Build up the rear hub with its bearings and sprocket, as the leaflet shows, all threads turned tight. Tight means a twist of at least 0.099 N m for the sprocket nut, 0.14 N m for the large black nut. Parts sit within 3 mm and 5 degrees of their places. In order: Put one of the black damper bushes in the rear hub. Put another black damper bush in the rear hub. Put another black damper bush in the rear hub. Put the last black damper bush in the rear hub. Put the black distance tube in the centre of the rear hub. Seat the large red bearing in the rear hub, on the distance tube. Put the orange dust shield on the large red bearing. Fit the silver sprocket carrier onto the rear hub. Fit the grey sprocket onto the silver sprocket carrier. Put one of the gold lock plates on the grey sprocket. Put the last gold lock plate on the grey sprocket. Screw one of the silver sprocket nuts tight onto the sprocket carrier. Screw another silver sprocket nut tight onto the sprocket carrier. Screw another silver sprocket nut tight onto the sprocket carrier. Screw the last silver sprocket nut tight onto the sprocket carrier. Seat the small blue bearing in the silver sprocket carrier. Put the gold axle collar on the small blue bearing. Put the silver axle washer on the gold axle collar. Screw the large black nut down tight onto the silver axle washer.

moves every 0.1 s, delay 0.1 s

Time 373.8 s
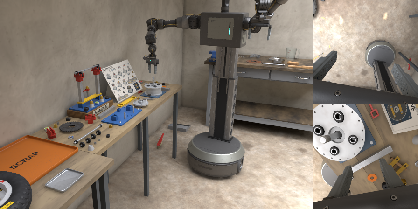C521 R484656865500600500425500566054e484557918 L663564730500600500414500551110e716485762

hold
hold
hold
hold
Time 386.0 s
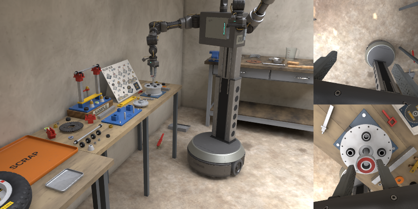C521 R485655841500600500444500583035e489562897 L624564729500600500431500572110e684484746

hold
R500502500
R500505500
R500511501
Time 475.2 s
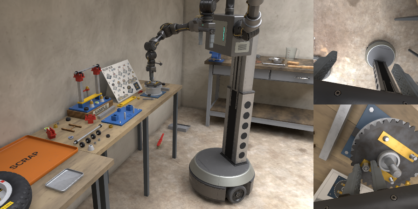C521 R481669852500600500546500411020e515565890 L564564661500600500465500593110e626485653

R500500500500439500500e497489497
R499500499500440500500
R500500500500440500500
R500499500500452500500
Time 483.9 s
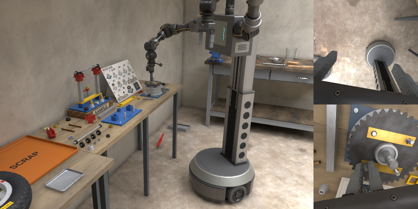C521 R481669852500600500493500400012e516567891 L563564661500600500465500593110e626485654

R500500500500559500500
R500500500500559500500
R500500500500560500500e502505501
R500500500500560500500
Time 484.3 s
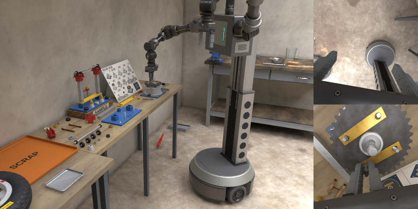C521 R481669852500600500424500435012e517571891 L563564661500600500465500593110e626485654

R500500500500560500500
R500500500500559500500
R500500500500559500500
R500500500500559500500
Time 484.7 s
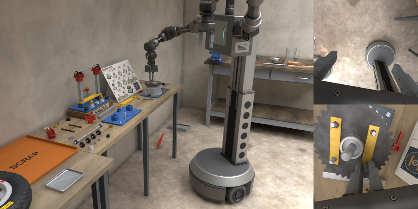C521 R481669852500600500400500508012e518573892 L563564661500600500465500593110e626485654

R500500500500559500500
R500500500500548500500e501503500
R499500500500528500500
hold
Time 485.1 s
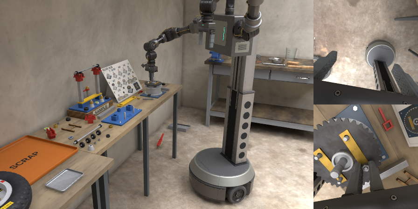C521 R481669852500600500432500573013e519576892 L564564661500600500465500593110e626485654

hold
hold
R500500500500500500510
R500500500500500500507
hold
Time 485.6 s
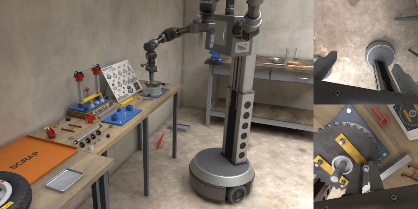C521 R481669852500600500438500579013e519575892 L564564661500600500465500593110e626485654

hold
R500499500
R500490500
R500480500
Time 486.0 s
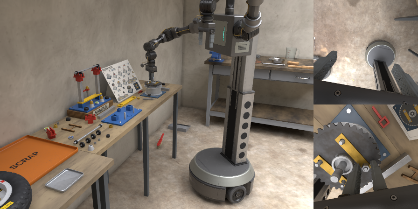C521 R481669852500600500438500579020e519575892 L563564661500600500465500593110e626485653

R500469500e498478507
R500463500500500500505e497471507
R500466500e497471506
R501475500e498477504
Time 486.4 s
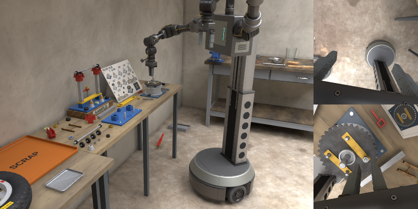C521 R481657852500600500438500579021e518568894 L563564661500600500465500593110e626485654

R501487500
hold
hold
hold
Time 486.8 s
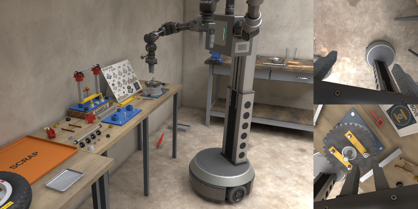C521 R481652852500600500438500579025e518562895 L564564661500600500465500593110e626485654

hold
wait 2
B500500504
B500500514
B500500529
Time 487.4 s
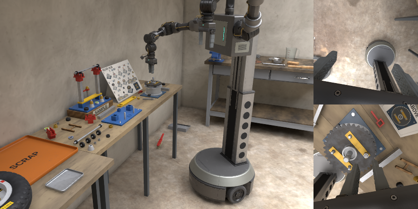C521 R481652852500600500438500578025e517562895 L564564661500600500464500593110e626485654

R500499498 L502500498 B500500544
R500499496 B500500556
B500500565
B500500573
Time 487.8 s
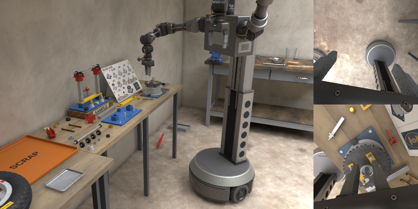C521 R474652830500600500428500569025e506563881 L582564653500600500452500588110e641485653

L501500500 B500500576
B500500576
B500500571
B500500565
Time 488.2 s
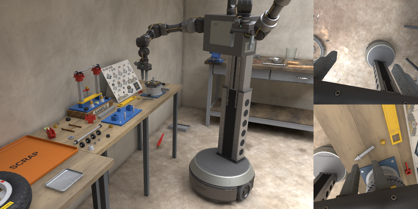C521 R468652794500600500415500552025e489563851 L613564644500600500434500575110e670485658

B500500555
B500500544
B500500529
R499500502 L498499502 B500500514
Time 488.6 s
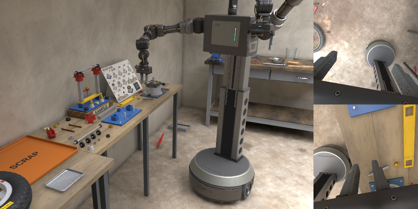C521 R470652769500600500408500539025e481563826 L635564642500600500424500564110e692485665

R499500503 L497499502 B502500503
B508500499
L498500500 B515500499
B522500499
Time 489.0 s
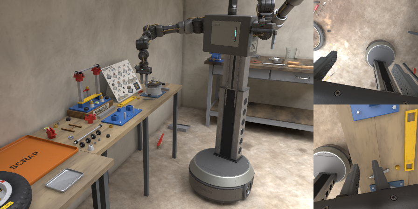C521 R469652766500600500407500538025e479562821 L636564642500600500423500563110e694485666

B529500499
B535500499
B541500499
B547500499
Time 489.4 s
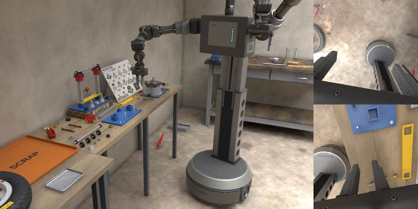C521 R461652756500600500407500538025e472563813 L627564631500600500423500564110e686485657

B552500498
B557500498
B561500498
B565500499
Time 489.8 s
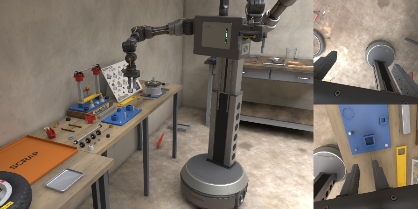C521 R446652740500600500408500538025e459562797 L612564614500600500423500564110e672485640

B568500498
B571500498
B574500498
B575500498
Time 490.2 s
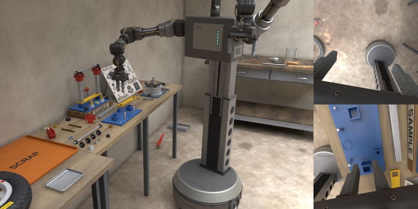C521 R428652718500600500408500539025e441563776 L593564592500600500423500564110e653485618

B575500498
B577500498
B576500498
B573500498
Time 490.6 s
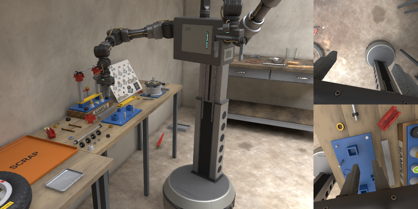C521 R407652695500600500408500539025e421563752 L572564567500600500424500565110e632485594

B573500498
B571500498
B567500498
B563500498
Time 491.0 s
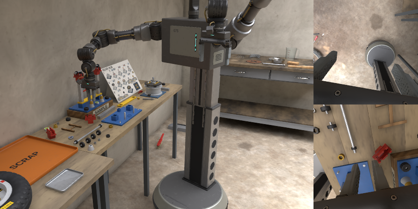C521 R387652672500600500408500539025e401562730 L551564544500600500424500565110e612485570

B561500499
B556500499
B551500499
B545500499
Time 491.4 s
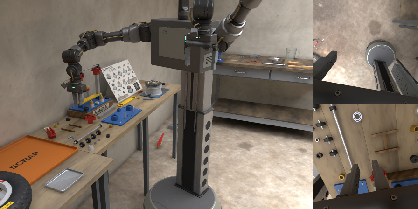C521 R371652655500600500408500540025e385563712 L535564526500600500424500565110e595485551

B539500499
B532500499
B525500499
B519500499
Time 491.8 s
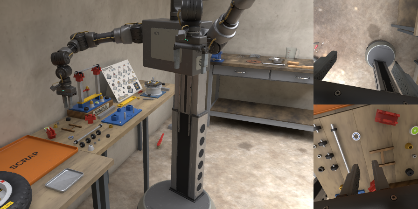C521 R361652643500600500408500540025e374563699 L524565514500600500424500565110e584485538

B513500500
hold
hold
hold
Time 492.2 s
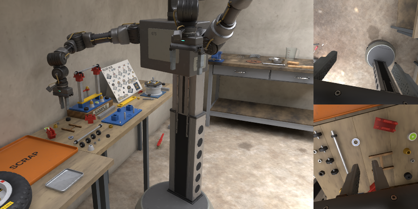C521 R358652640500600500408500540025e370563695 L521565511500600500425500566110e580485534

hold
hold
hold
R492504511503489499500e499494499
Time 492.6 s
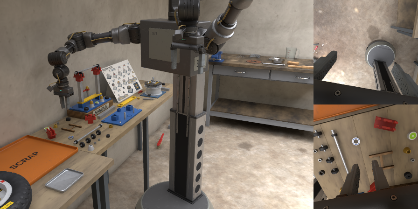C521 R359652641500600500408500540025e370562695 L522564511500600500424500566110e580485534

R484508525507477498500e499493498
R475512540511464498500e500497499
R470515548513456499500e500500499
R466517552514452501500
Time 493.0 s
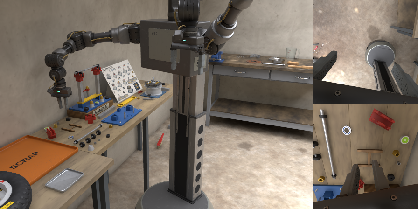C521 R352655651501599510400500508025e370561695 L522564511500600500424500566110e580485534

R464516551514451504500
R463516551514451507500
R463517549513452508500
R466526544510456509500
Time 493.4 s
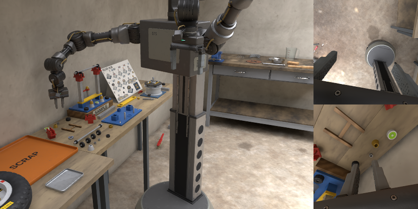C521 R338662671484596524416500446025e370561698 L521564511500600500424500566110e580485534

R471537538508462509500
R481548525505474507500
R490554512502486504500e504528491
R496548502e503527482
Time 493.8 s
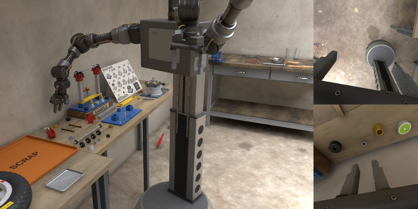C521 R328676684465591523447501415025e372566706 L522564512500600500424500566110e580485534

R499537499
R501520498
hold
hold
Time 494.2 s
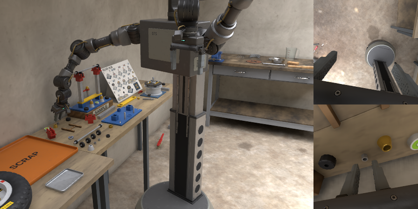C521 R328689684464591522449500414025e374575700 L521565511500600500424500566110e580485534

hold
hold
R500507499
R500513500
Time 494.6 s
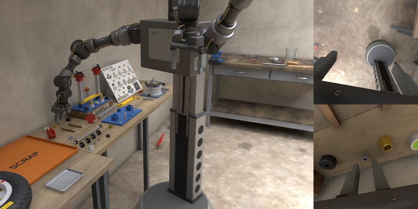C521 R328689684464591521449500414025e374575700 L522564511500600500424500566110e580485534

R500517500
R500514500
R500509500
hold
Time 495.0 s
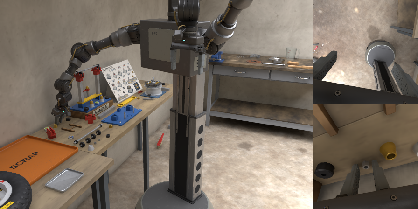C521 R328695684464591522449500414025e375580697 L522564511500600500424500566110e580485534

hold
R500500500500501500475
hold
hold
hold
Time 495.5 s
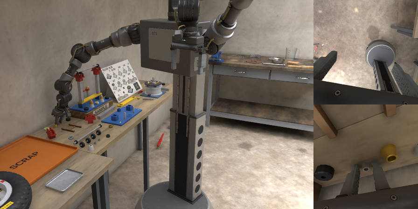C521 R328695684464591522448500414021e375581696 L522564511500600500424500566110e580485534

hold
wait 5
R500499501
hold
hold
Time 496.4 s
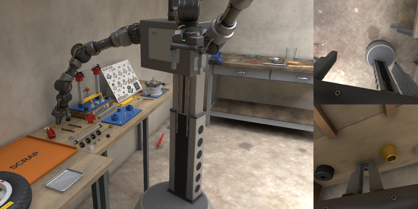C521 R328695684464591522448500414012e375581696 L522564511500600500424500566110e580485534

R500500500
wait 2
R500486500
R500471500
R500454500
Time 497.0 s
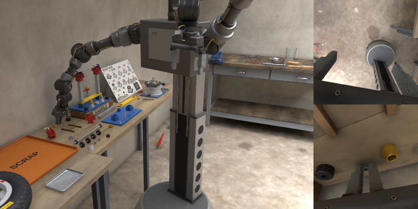C521 R328694684464591522448500414012e375579697 L521564511500600500424500566110e580485534

R503447500500497500500
R511450495500486500500
R520460488500472500500e503468537
R529476483500459500500
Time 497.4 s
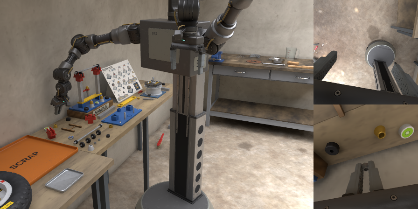C521 R329675683462591519454500411012e373566708 L522564511500600500424500566110e580485534

R535488480500453500500
R538495479500450500500
R539496479500449500500
R540497479499448500500
